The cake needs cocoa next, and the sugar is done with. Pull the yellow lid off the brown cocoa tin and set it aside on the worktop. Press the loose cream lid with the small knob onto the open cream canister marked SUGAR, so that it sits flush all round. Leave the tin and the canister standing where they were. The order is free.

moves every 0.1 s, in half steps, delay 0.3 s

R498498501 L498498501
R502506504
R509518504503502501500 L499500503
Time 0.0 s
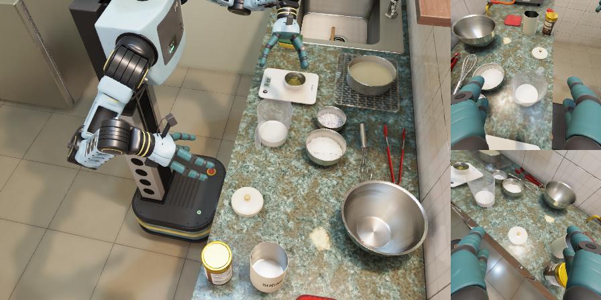C553 R476697393576562518542475413112t519434631i519566631m481566631r481434631e393718416 L541702485491563423400493506112t519566631i519434631m481434631r481566631e509708581

R520542507505506504500
R533568512508510507500
R544588515509514509500
R551600515512516509500
R553606515512516509500
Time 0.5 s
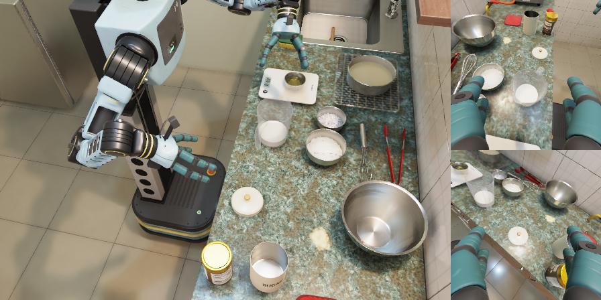C553 R478699393576562518541476412112t519434631i519566631m481566631r481434631e393719417 L541702485491563423400493506112t519566631i519434631m481434631r481566631e509708581

R553608515512516509500
R553608515512516509500
R555608514512518509500
R553606515512518509500e525522514
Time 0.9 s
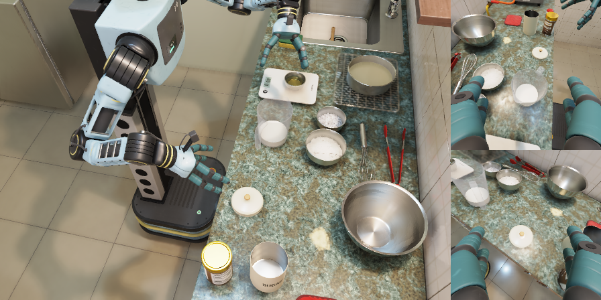C553 R487717395574565516534485407112t519434631i519566631m481566631r481434631e392721422 L541702485491563423400493506112t519566631i519434631m481434631r481566631e509708581

R551602514512516509500e533524514
R543586513511514508500
R533564510507510505500
R519538506
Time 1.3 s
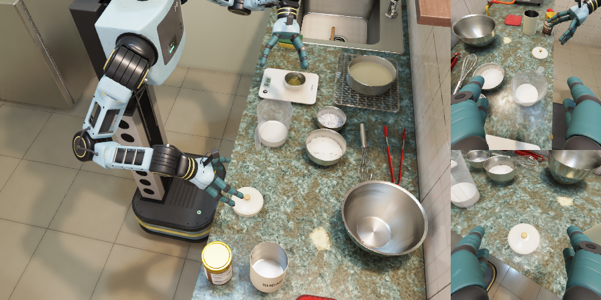C553 R496734397572568515527493404112t519434631i519566631m481566631r481434631e395724425 L541702485491564423400493506112t519566631i519434631m481434631r481566631e509708581

R506518503501502502500 L496498502
hold
R498500501
hold
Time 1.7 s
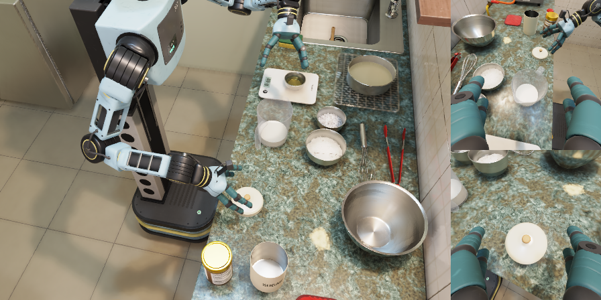C553 R503749399570570513519500402112t519434631i519566631m481566631r481434631e399727427 L541703485491563423400493506112t519566631i519434631m481434631r481566631e509708581

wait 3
R496498502
hold
hold
R498498501
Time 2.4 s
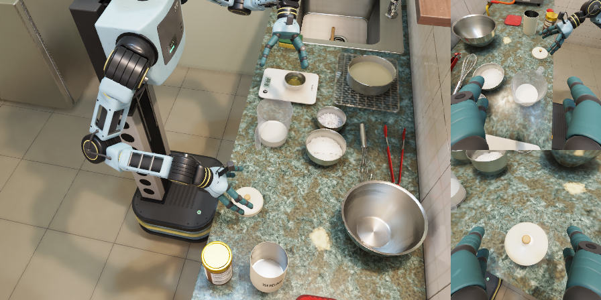C553 R504750399569571513519500402112t519434631i519566631m481566631r481434631e399727427 L541702485491563423400493506112t519566631i519434631m481434631r481566631e509708582

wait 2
R504506503
R508518502
R516536505500502500500
R523550506
R526554506
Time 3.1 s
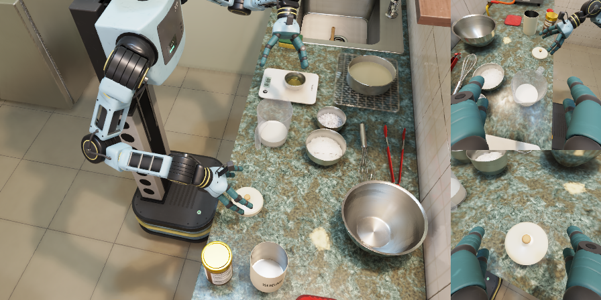C553 R504750399569571513519500402112t519434631i519566631m481566631r481434631e399727427 L541702485491563423400493506112t519566631i519434631m481434631r481566631e509708581

R523550506e523514508
R517540507
R512530505
R509522504
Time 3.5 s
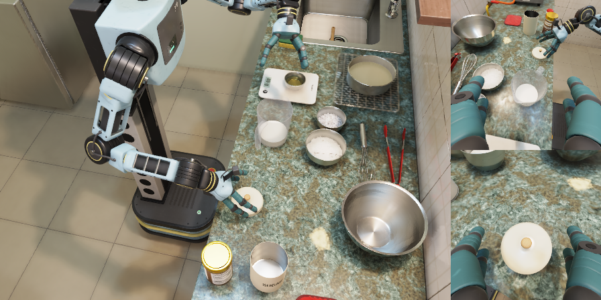C553 R508758400570571513518500402112t519434631i519566631m481566631r481434631e402729427 L541702485491563423400493506112t519566631i519434631m481434631r481566631e509708581

R505514502
hold
hold
R498500501
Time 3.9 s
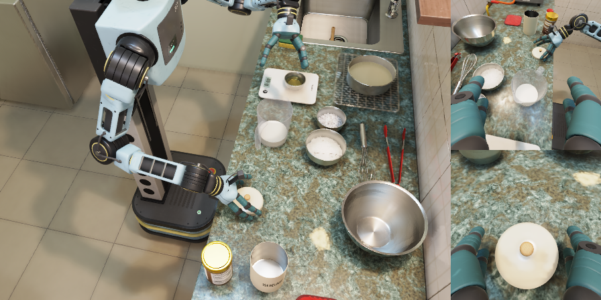C553 R511764400570571513518500402112t519434631i519566631m481566631r481434631e404730429 L541702485491563423400493506112t519566631i519434631m481434631r481566631e509708581

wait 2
Rt500512500i500488500m500488500r500512500
hold
Rt500511500i500489500m500489500r500511500
Rt500501500i500497501m500497501r500503501
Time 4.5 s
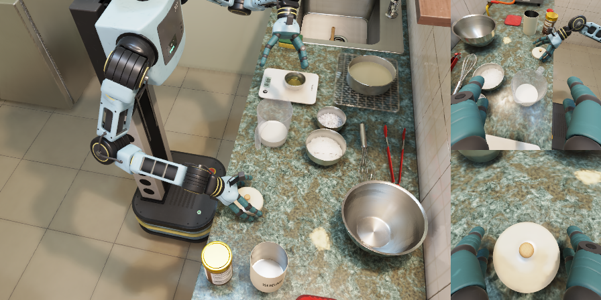C553 R511765400570571513518500402112t519434631i519566631m481566631r481434631e405730429 L541702485491563423400493506112t519566631i519434631m481434631r481566631e509708581

Rt500512502i500478503m500476503r500524503
Rt500529501i500455497m500451498r500549498
Rt500541496i500439486m500434487r500566487
hold
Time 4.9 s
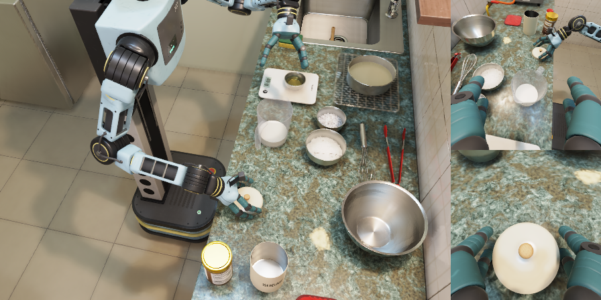C553 R511765400570571513518500402091t519446631i519554632m481558631r481442631e405730429 L541702485491563423400493506112t519566631i519434631m481434631r481566631e509708581

Rt500477499i500534500m500495499r500505499
Rt500466501i500550506m500494498r500506498
Rm500493498r500507498
Rm500491499r500509499
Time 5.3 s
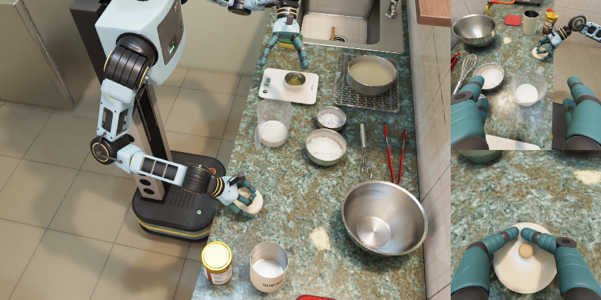C553 R511765400569571513518500402000t519484629i519498624m481555632r481445632e405730429 L541702485491563423400493506112t519566631i519434631m481434631r481566631e509708581

Rm500489500r500510500
Rm500488501r500511501
R498494501m500487502r500512502
R498484501m500486502r500514502
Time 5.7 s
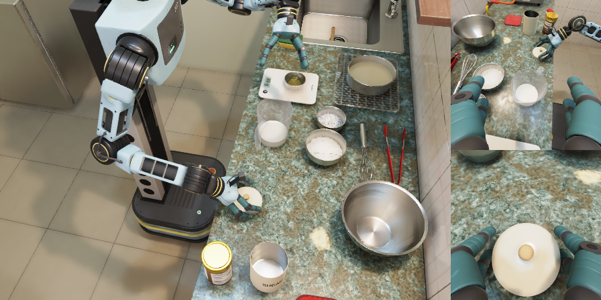C553 R511765400569571513518500402083t519450631i519549632m481557629r481443629e405730429 L541702485491563423400493506112t519566631i519434631m481434631r481566631e509708581

R499470498500502500500m500485503r500515503
R497452490500506500500m500484503r500516503
R497440474500514500500m500483503r500517503e507500492
R496432454500522500500m500482503r500518503e513502491
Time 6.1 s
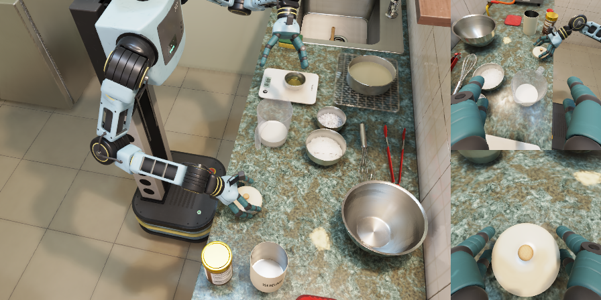C553 R511764400570571513518500402085t519450631i519550631m481556629r481443629e405730428 L541702485491563423400493506112t519566631i519434631m481434631r481566631e509708581

R495430437500530500500m500481503r500519503e519504490
R495432423500538500500m500480502r500520502
R495432419499542498500m500479502r500521502
R494432417499542498500m500478502r500522502
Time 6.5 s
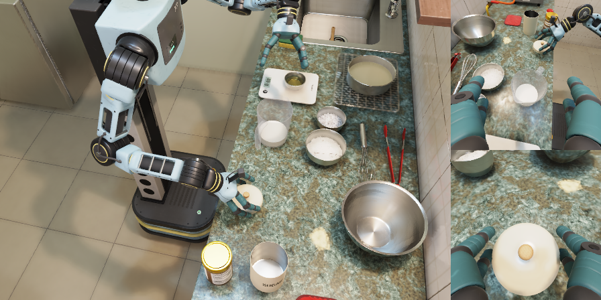C553 R511754395570571507509500400085t519449631i519550631m481556630r481444630e405730427 L541702485491563423400493506112t519566631i519434631m481434631r481566631e509708581

R494432417499542498500m500477502r500523502e538502473
R493432415500542500500m500476502r500524502e544500467
R494434417500542500500m500475502r500525502e547498465
R496436420498540501500m500474501r500526501
